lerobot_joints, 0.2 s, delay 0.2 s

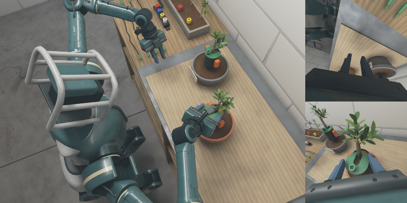R joints 127 60 -108 132 -109 50 56, 464 -129 1052, 71 41 -58, 50 -87 0, 67. L joints -32 116 40 117 126 -64 141, 405 236 975, 12 -40 -91, 97 25 2, 28. Torso joints 295. Base. Camera 189 -452 1922, 10 46 -88, 93 -36 -9
{"right_j1.pos": 127.5, "right_j2.pos": 59.5, "right_j3.pos": -108.4, "right_j4.pos": 131.8, "right_j5.pos": -109.3, "right_j6.pos": 49.8, "right_j7.pos": 55.6, "right_grip.pos": 61, "left_j1.pos": -32.5, "left_j2.pos": 115.7, "left_j3.pos": 40.0, "left_j4.pos": 116.6, "left_j5.pos": 125.9, "left_j6.pos": -63.9, "left_j7.pos": 141.4, "left_grip.pos": 25, "t1.pos": 294.8, "forward.pos": 0.0, "left.pos": 0.0, "turn_left.pos": 0.0}

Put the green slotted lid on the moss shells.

{"right_j1.pos": 125.3, "right_j2.pos": 57.8, "right_j3.pos": -108.3, "right_j4.pos": 127.4, "right_j5.pos": -109.4, "right_j6.pos": 47.6, "right_j7.pos": 53.4, "right_grip.pos": 52, "left_j1.pos": -32.5, "left_j2.pos": 115.7, "left_j3.pos": 40.0, "left_j4.pos": 116.6, "left_j5.pos": 125.9, "left_j6.pos": -63.9, "left_j7.pos": 141.3, "left_grip.pos": 25, "t1.pos": 294.8, "forward.pos": 0.1, "left.pos": 0.1, "turn_left.pos": 0.0}
